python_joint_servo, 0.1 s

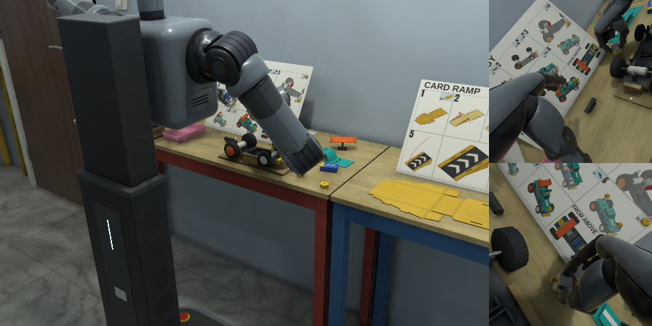R joints 16 32 -48 111 11 -62 36, 519 -45 40, 4 4 -100, 91 42 5, 8, tips 16 28 123, 25 61 125, 6 45 63, -14 42 56. L joints 96 102 -135 144 19 -27 70, 429 211 151, 1 1 -100, -88 48 -1, 96, tips 19 26 116, 31 -128 111, 6 -133 117, -21 -134 106. Torso joints 693. Base. Camera -785 -937 673, 71 57 -41, 61 -79 -4
right.servo_j([0.278, 0.559, -0.834, 1.944, 0.200, -1.074, 0.635])
right.gripper.move(0.008)
right.move_thumb(0.016, 0.028, 0.123)
right.move_index(0.025, 0.061, 0.125)
right.move_middle(0.006, 0.045, 0.063)
right.move_ring(-0.014, 0.042, 0.056)
left.servo_j([1.684, 1.772, -2.362, 2.505, 0.340, -0.479, 1.217])
left.gripper.move(0.096)
left.move_thumb(0.019, 0.026, 0.116)
left.move_index(0.031, -0.128, 0.111)
left.move_middle(0.006, -0.133, 0.117)
left.move_ring(-0.021, -0.134, 0.106)
torso.move(0.693)
base.move(0.000, 0.000, 0.000)

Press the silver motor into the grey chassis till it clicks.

right.servo_j([0.273, 0.517, -0.814, 2.022, 0.115, -1.236, 0.742])
right.gripper.move(0.000)
right.move_thumb(0.023, 0.054, 0.114)
right.move_index(0.023, 0.037, 0.114)
right.move_middle(0.006, 0.045, 0.064)
right.move_ring(-0.013, 0.042, 0.057)
left.servo_j([1.683, 1.773, -2.362, 2.504, 0.339, -0.478, 1.216])
left.move_thumb(0.019, 0.029, 0.115)
left.move_index(0.032, -0.127, 0.112)
left.move_ring(-0.020, -0.134, 0.106)
